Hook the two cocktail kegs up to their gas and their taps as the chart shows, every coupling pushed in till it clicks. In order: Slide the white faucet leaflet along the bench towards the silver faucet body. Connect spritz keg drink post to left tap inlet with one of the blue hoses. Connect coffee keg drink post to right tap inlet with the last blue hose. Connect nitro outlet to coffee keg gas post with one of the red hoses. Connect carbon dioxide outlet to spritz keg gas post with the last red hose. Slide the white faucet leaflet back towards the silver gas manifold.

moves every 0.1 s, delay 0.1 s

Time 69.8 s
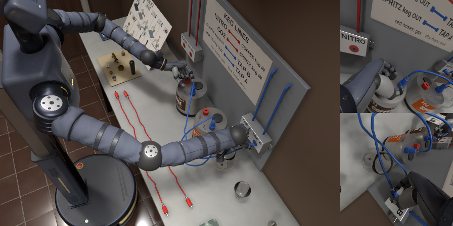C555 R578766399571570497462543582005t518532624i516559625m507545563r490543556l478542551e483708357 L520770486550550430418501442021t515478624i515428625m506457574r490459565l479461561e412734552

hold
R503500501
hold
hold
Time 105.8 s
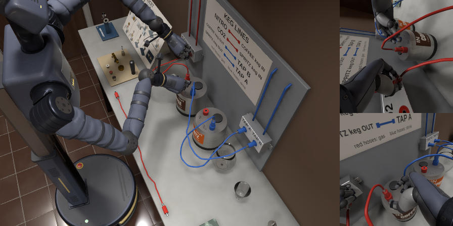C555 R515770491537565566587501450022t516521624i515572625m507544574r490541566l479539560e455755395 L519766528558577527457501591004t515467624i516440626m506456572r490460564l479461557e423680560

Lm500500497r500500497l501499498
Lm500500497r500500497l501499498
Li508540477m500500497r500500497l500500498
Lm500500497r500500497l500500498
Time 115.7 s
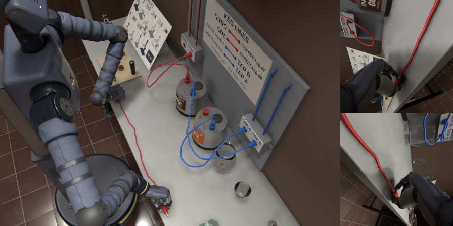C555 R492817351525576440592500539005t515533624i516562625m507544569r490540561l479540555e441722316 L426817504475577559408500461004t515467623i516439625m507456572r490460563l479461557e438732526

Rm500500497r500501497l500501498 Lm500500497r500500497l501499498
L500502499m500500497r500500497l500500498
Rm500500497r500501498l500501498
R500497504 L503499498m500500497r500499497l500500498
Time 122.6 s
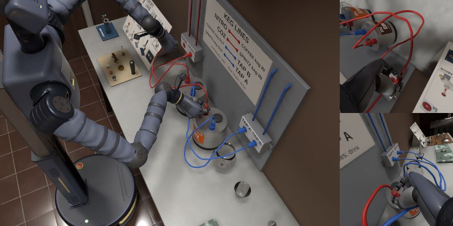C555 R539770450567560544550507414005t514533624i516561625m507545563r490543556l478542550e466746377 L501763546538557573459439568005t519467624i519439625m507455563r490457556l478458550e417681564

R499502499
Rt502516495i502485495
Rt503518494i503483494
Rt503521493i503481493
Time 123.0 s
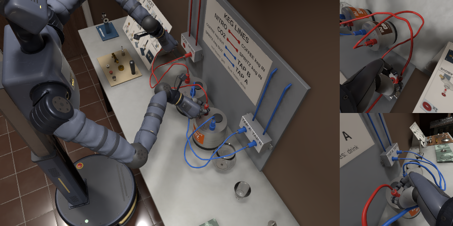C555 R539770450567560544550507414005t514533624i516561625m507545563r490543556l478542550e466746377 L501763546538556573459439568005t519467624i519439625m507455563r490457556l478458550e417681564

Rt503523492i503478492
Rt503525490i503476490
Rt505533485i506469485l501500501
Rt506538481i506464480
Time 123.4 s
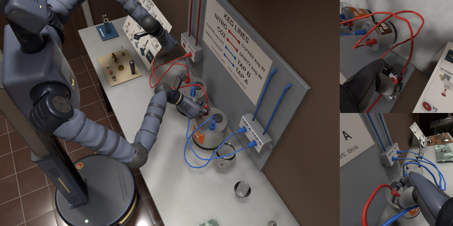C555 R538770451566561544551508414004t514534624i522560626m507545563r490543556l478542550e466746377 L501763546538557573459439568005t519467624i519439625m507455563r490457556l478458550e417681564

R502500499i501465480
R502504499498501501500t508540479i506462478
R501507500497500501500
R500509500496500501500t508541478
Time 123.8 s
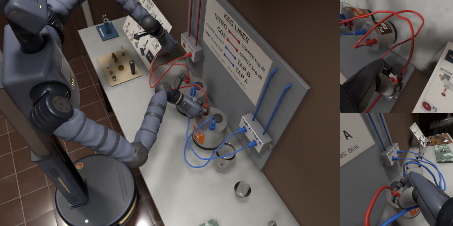C555 R539771451566561543550506414004t513534624i516560625m507545563r490543556l478542551e467746378 L501763546538556573459439568005t519467624i519439625m507455563r490457556l478458550e417681564

R500511501
R500513501498500502500
R499516501498500503500
R499518501
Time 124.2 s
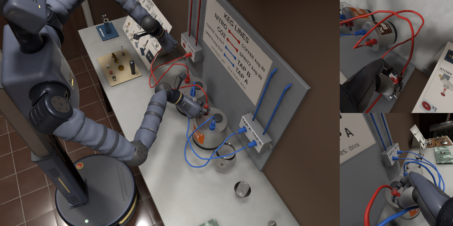C555 R539772451567562541550503413003t514535624i516561625m507545563r490543556l478542551e466746379 L501762546538556573459439568005t519467624i519439625m507455563r490457556l478458550e417681564

R500518501
hold
hold
R500513502
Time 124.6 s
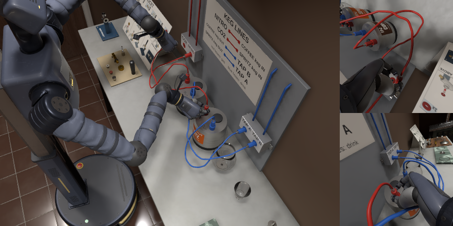C555 R539773451567563541550503413003t515536624i516562625m507545563r490543556l478542551e466746379 L501762546538556573459439568005t519467624i519439625m507455563r490457556l478458550e417681564

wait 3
R500510501
R500507500500500502500t505536482i507462480
R500504500500500501500t503525489i504472487m500500502r500499502l500499501
R500502499500500500500t501504498i501493497m500499507r500498506l500499503 L502501500
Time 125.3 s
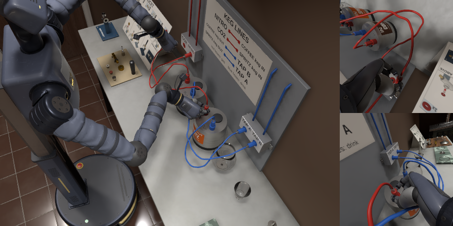C555 R539773450566563541550503413003t515535624i516562625m507545563r490542556l478541551e466746379 L501763546538556573459439568005t519467624i519439625m507455563r490457556l478458550e417681564

Rt500488501i499508500m499500507l500499505 L504502498500502501500
Rt500486501i498511500m499499509l500499504 L507503495499503502500
R499501500t500486500i498512500m500498504r500500502 L512505493498505504500
R499499500t500494500i499505500m500499504r500500502l500500502 L516506492498506505500
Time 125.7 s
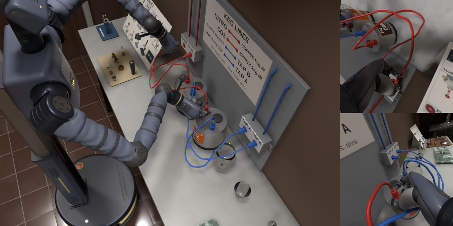C555 R539773450566563541550503413021t515522625i515572625m506543573r490541562l478540556e466747379 L505764544539559571464439571005t519467624i519439625m507455563r490457556l478458550e420681562

R496498498t500499500r500500502e501498495 L515505496
R491496495i500499500m500501501r500500502 L511502500499501501500
R484493491t500501500r500500502l501500502 L507501502
R480492489i500499500 L505500503500501500500
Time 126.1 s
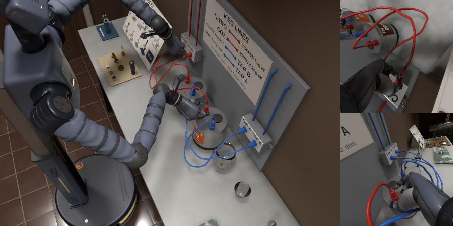C555 R535772448566563541550504413022t515521624i515573625m506543574r490541565l478540558e465747375 L510766543540561568469439573005t519467624i519439625m507455563r490457556l478458550e424681559

R486494492r500499502 L503500502
Rl500499501 L503499501
Rt500501500
R501501501
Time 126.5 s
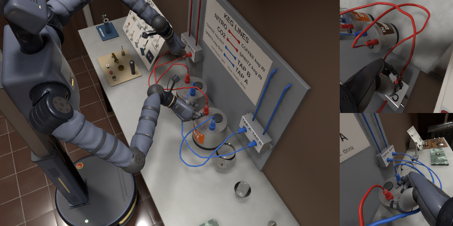C555 R531770446566563541550504413022t515521624i515573625m506543574r490540566l479539560e464747373 L511766544540561568469439573005t519467624i519439625m507455563r490457556l478458550e425681559

hold
hold
hold
hold
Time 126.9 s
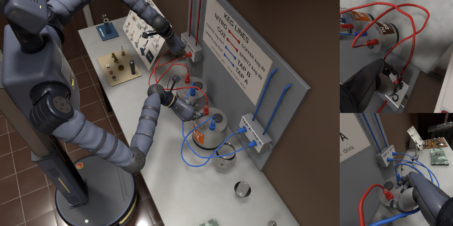C555 R531770446566563541550503413021t515522624i515573625m506543574r490540566l479539560e464747373 L511766544540561568469439573005t519467624i519439625m507455563r490457556l478458550e425681559

hold
R501501500
hold
hold
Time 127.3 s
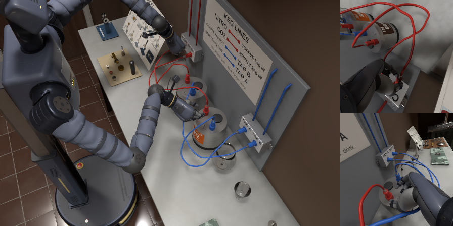C555 R531770446566563541550504413021t515522624i515573625m506543574r490540566l479539560e464747373 L511766544540561568469439573005t519467624i519439625m507455563r490457556l478458550e425681559

hold
Lt502467484i503532483l500500501
Lt503464481i504535480
L503499503t503462481i505536480
L505499505501500498500t503463481
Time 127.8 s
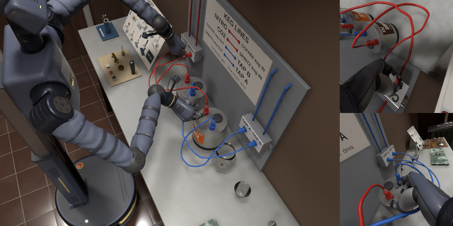C555 R532770446566563541550504413021t515522624i515573625m506543574r490540566l479539560e464747373 L511766543540561568470439573004t520466623i516439624m507455563r490456556l478458551e425682559

L507498507l501500500
L508497509501500498500
L510496511
R501501501 L512496514t500465482
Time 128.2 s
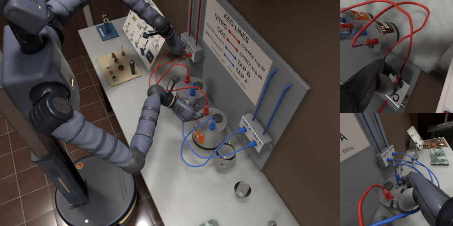C555 R531770445566563541550504413021t515522624i515573625m506543574r490540566l478539560e464747373 L512766544542561568469439573003t521464623i516438625m507455563r490456556l478458551e425682558

L513496514t499465481
L512497514
hold
L512498513
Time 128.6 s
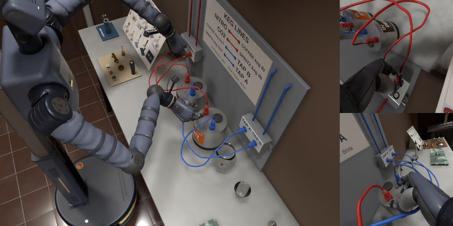C555 R531770445566563541550504413021t515522624i515573625m506543574r490540566l479539560e464747373 L513765545542561568470439573001t524461622i515435625m507455563r490456556l478458551e425682558

hold
hold
L511498513
L510498515
L510498516
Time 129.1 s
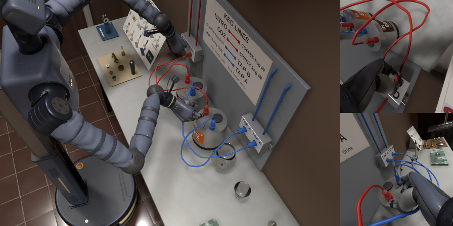C555 R531770445566563541550504413021t515522624i515573625m506543574r490540566l479539560e464747373 L513765545542561567470439573000t524460622i515434625m507455563r490456556l478458551e425682558

L510498517
L509498517
L508498518t496472484i508544478
hold
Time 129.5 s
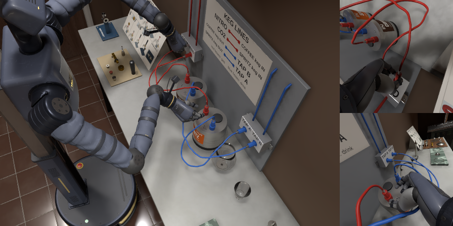C555 R531770445566563541550504413021t515522624i515573625m506543574r490540566l479539560e464747373 L513765546542561567470439574000t525456620i515431626m507455563r490456556l478458551e424682559

hold
L509499515502498498500t496476486
hold
hold
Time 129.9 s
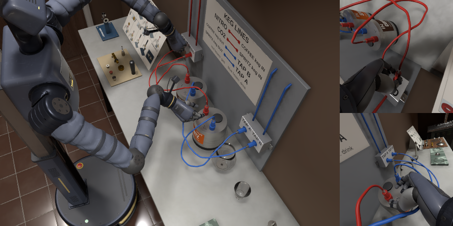C555 R531770445566563541550504413021t515522624i515573625m506543574r490540566l479539560e464747373 L513764547543561567470439574000t525454619i515428626m507455563r490456556l478458551e424682559

L508499515
L508498517
L507498518
L507497519
L506497519
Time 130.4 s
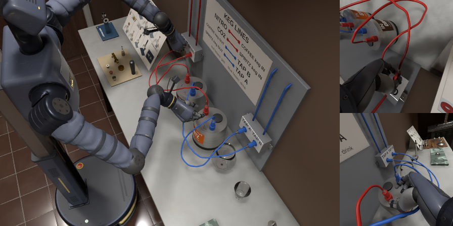C555 R531770445566563541550504413021t515522624i515573625m506543574r490540566l479539560e464747373 L513764548543561567470439574000t524451618i515426626m507455563r490456556l478458551e423682560

L506497519
Lt499481489i508553477
hold
hold
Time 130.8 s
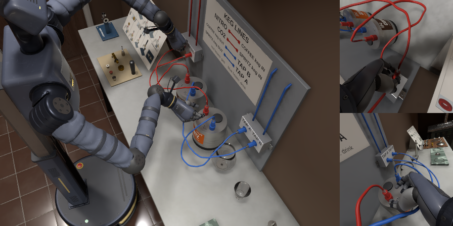C555 R531770445566563541550504413021t515522624i515573625m506543574r490540566l479539560e464747373 L513764549543561567470439574000t521449617i515422626m507455563r490456556l478458551e423682560

hold
R499493499t500495500i500504500 L505500507
R498483494t500486500i500512500e504494489 L504502499t499487492i505543486
R497470486499499500500i500512500e507489483 L504504493t500495497i501515498
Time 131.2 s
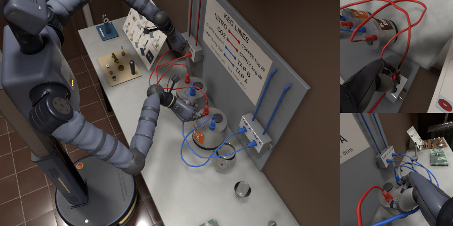C555 R530766444566563541550504413029t515517625i515577625m506543574r490540566l479539560e465746371 L513764548542560568470439573000t520451619i515425626m507455563r490456556l478458551e423682560

R496460479498498501500e507485478 L503505489500498499500t501498499i500497500
R496455472495496502500e509480475 L502504491t500496498i499492500
R498455469491494503500e510476472 L502503493t500496498i500491500
R501460467488492504500e509474471 L502503495t500495497i500495500
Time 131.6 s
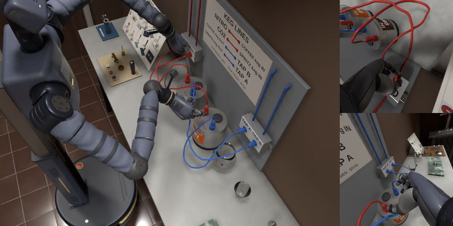C555 R528748433562567540555498417041t515508624i515585625m506544574r490540566l479539560e469738360 L513765546542560569468439572007t521460621i515420626m507455563r490456556l478458551e425682559

R502466468486490505500e507472471 L502502496i500501500
R503472471485490505500e505473472 L502498494t500491496i500504500
R503477474485490504500 L501493490t499488495i500506500
R503483476485489505500 L500486484t499487494
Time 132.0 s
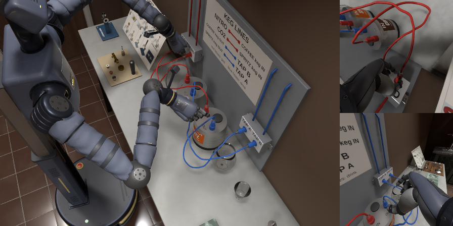C555 R529735420552579532567485428042t515508624i515585625m506544574r490540566l479539560e471727348 L514764545542560569468439572006t521460621i515423626m507455563r490456556l478458551e425682558

R503487477485489505500 L498481480t500487494i500503500
R502488478486489505500 L500481484t499503501m500501502r500501502l500501501
R501489479485490505500 L501482488500499500500t497520507i500502500m500501506r500502503l500502504
R500491481485490504500 L494475490498496500500t496524507m500502507r500502507l500501503
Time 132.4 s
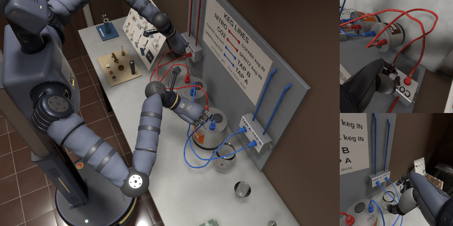C555 R529731409542589520579475444042t515508624i515585625m506544574r490540566l479539560e470718339 L514756537542560569467439572000t519456619i515426626m507456566r490458558l478460552e426678557

R499492482485490504500 L484467492496492499500t497520505m500501507r500501504l501501505
R497492482485490505500 L471467501494488499500t498512502i500501499m500500505
R495492481486489505500 L461472509493485498500r500500502l500500503
R491490481486489505500 L457476513492484498500l500500502
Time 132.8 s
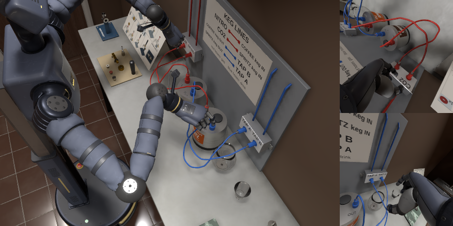C555 R529728401533594506589471464042t515508624i515585625m506544574r490540566l479539560e467711332 L502743537532564570454446571019t516477624i516428625m507457573r490459562l478460557e416673563

R488487482485490504500 L458478513492485498500t499502500m500500501r500500502
R482483481486490504500e490480484 L467483511494488499500r500500502
R477480481487491504500e488479482 L479490507496491500500l501500501e479496507
R479481484492495503500 L490495503
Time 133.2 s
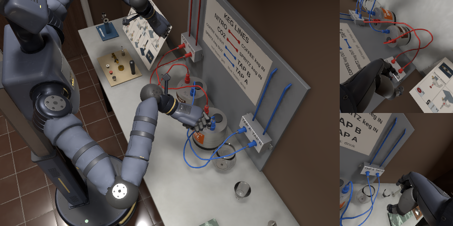C555 R521721392529595490594470484042t515508624i515585625m506544574r490540567l479539560e463703325 L487736541521570568441454566021t515478624i515428625m507457574r490459565l479461559e402672569

R484486490 Lr500501501
R492492496
R498497499500500500500
R500500501
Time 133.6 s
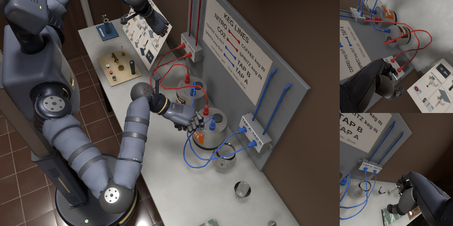C555 R516716389528595488595471486042t515508624i515585625m506544574r490540566l479539560e461701323 L487735541520570568440454566021t515478624i515428625m507457574r490460566l479461559e401671569

hold
hold
hold
R500500499
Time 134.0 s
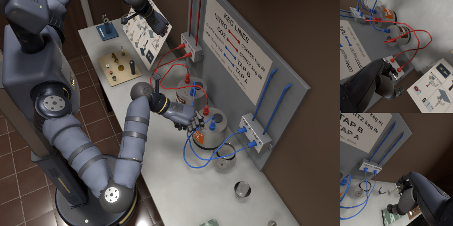C555 R516717389528595488595471486042t515508624i515585625m506544574r490540567l479539560e461701323 L487735541520570568440454565021t515478624i515428625m507457574r490460566l479461559e401671569

hold
R500499500
hold
hold
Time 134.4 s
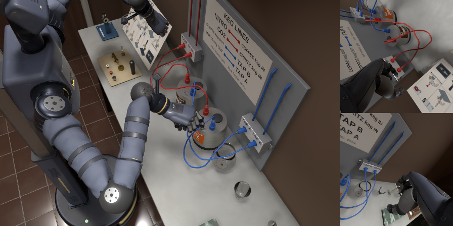C555 R516716389528595488595471486042t515508624i515585625m506544574r490540566l479539560e461701323 L487735541520571568440454566021t515478624i515428625m507457574r490460566l479461559e401671569

hold
Lt500501501i500499501m500500501
Lt500508502i500490502m499499512r500501505l500501501
Lt500519502i502482502m498489532r499499525l501503513
Lt500527499i502474499m497460546r497474550l499491537
Lt500525497i504478497m498441536r498446548l495459546
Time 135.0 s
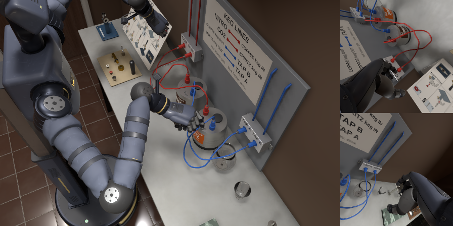C555 R516716389528595488595471486042t515508624i515585625m506544574r490540567l479539560e461701323 L487735541520570568440454566055t515497626i517408627m504445609r489458595l480464577e401671569

Li504486497m500457518r498437527l491439529
Lm501477501r500465507l494446504
Lm500490499r500484498l499475495
Lr500493498l501492497
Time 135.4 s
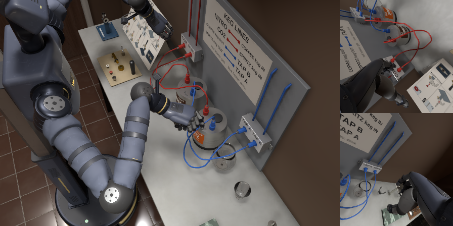C555 R516716389528595488595471486042t515508624i515585625m506544574r490540567l479539560e461701323 L487735541520570568440454566096t515512623i521395624m504398625r488399623l472399604e401671569

L499500503499498499500t500492501i500509501m500510500r500504499l500508504
L499500507498496499500t500484501i500512501r500511500l500509504
L498500514496492499500t500485501i500513500m500512500r500512500l500510504
L497500522493487499500t500488500i500511500m500512500r500511500l500510502
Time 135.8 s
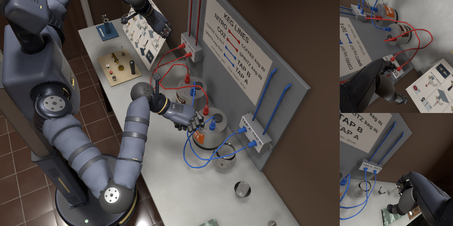C555 R516716389528595488595471486042t515508624i515585625m506544574r490540567l479539560e461701323 L486735544517572567435457563076t515498624i521407625m504408625r487407622l472408608e399672570

L497500527492484498500t500487500i500512500m500512500r500511500l500515501
L497500528492484497500t500487500i500512500m500512500r500512500l500512500
L497500528491484498500t500489500i500512500m500511500r500512500l500503500
L497500528491483498500t500497500i500502500m500501500r500507500l500500499
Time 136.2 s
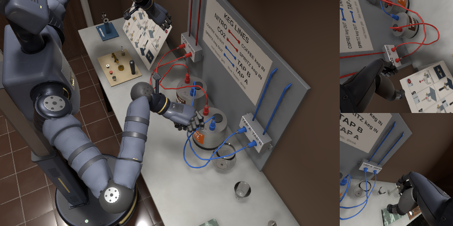C555 R516716389528595488595471486042t515508624i515585625m506544574r490540566l479539560e461701323 L484736556504580559420466550046t515484624i521422625m504423625r487421622l472422609e393675572

L497500528492483498500t501484497i500508499m500504499r500505500l500502500
L497500528492484498500t500497500i500503500m500503500e490501502
L496500528492484497500t501489498i500509499m500505499
L497499528492484497500t500505501i500500501m500501500
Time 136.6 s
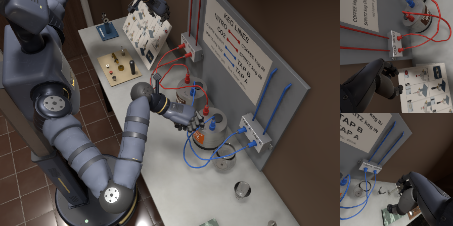C555 R516717389528595488595471486042t515508624i515585625m506544574r490540567l479539560e461701323 L482736568493587548409475532033t515475624i521428625m504427625r488426622l472424609e388677573

L496500529492484498500m500500501
L496500529492483498500t499506501i500497500
L496500528492483498500
L496500528492484498500
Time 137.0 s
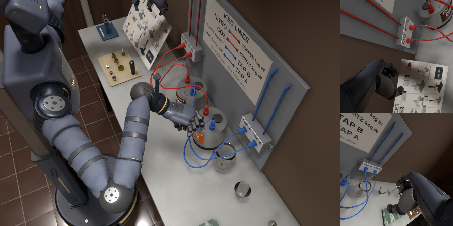C555 R516716389528595488595471486042t515508624i515585625m506544574r490540567l479539560e461701323 L480736580486593534402481511037t515479624i521427625m504427626r488426622l472424609e385679574

L496500528492484498500
L496500529492484497500
L496500529492483497500
L495501529492483498500e500499500
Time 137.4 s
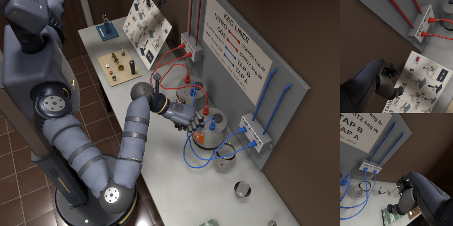C555 R516716389528595488595471486042t515508624i515585625m506544574r490540567l479539560e461701323 L478736592483597518402485489037t515479624i521427625m504427626r488426622l472424609e383680574

L495501529492484498500e502498500
L496501529492484498500
L497503529492484498500
L498507528492484498500
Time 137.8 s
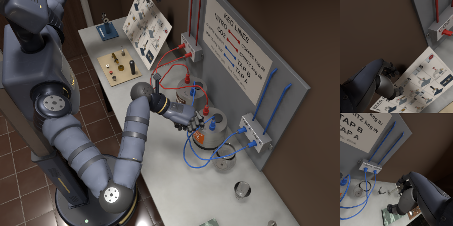C555 R516716389528595488595471486042t515508624i515585625m506544574r490540566l479539560e461701323 L476737604484599501407485467037t515479624i521427625m504427626r488426622l472424609e385680574

L501513524494487498500
L504520516497493499500
L506520509499497499500
L506515504
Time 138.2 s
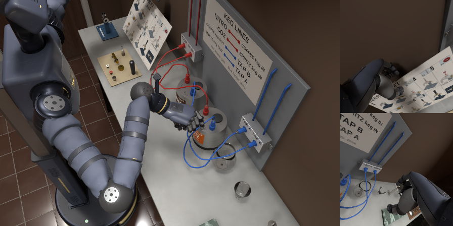C555 R516716389528595488595471486042t515508624i515585625m506544574r490540567l479539560e461701323 L477745611486599492412484456037t515479624i521427625m504427626r488426622l472424609e390683573

L503509501
hold
hold
hold
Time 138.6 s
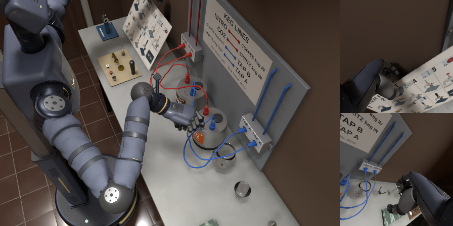C555 R516716389528595488595471486042t515508624i515585625m506544574r490540567l479539560e461701323 L478747612486599492412484456037t515479624i521427625m504427626r488426622l472424609e391684573

hold
L501504500
L501509500
L501515500
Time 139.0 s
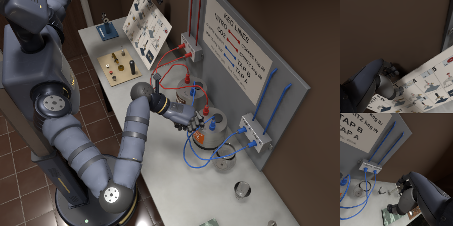C555 R516716389528595488595471486042t515508624i515585625m506544574r490540567l479539560e461701323 L478749612486599492412484456037t515479624i521427625m504427626r488426622l472424609e391684573

L501518500
L500518500
L499515500e502501499
L498511499
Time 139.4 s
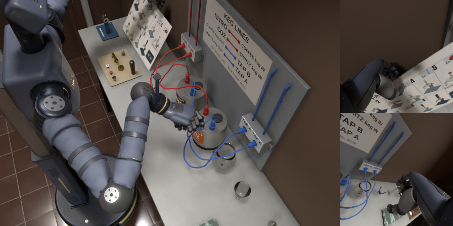C555 R516716389528595488595471486042t515508624i515585625m506544574r490540567l479539560e461701323 L478757612486599492412484456037t515479624i521427625m504427626r488426622l472424609e393686573

L498506499
L498503500
L499501500
hold
